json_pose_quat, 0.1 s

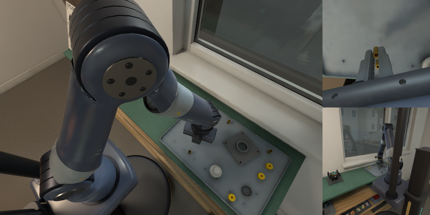R 432 -159 64, 0 0 -100, 37 -93 0, 10. Base. Camera 207 -235 691, 32 40 -86, 70 -71 -7
{"arm": {"position": [0.432, -0.159, 0.064], "rotation": [0.001, 0.982, 0.190, 0.001], "gripper": 0.010}, "base": [0.000, 0.000, 0.000]}

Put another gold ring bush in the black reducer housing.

{"arm": {"position": [0.441, -0.105, 0.087], "rotation": [0.001, 0.976, 0.220, 0.001], "gripper": 0.000}}
